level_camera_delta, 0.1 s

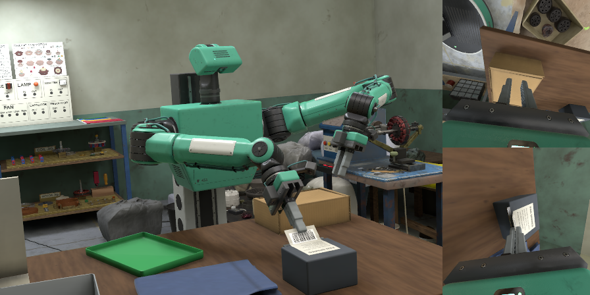R 151 372 1255, 27 71 -65, 27 -71 -65, 0. L 330 339 1711, -38 91 -17, 40 0 -92, 20. Base. Camera 472, -1 14 99, 100 6 0

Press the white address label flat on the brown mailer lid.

R503482492501500500500 L500500500 B500500500
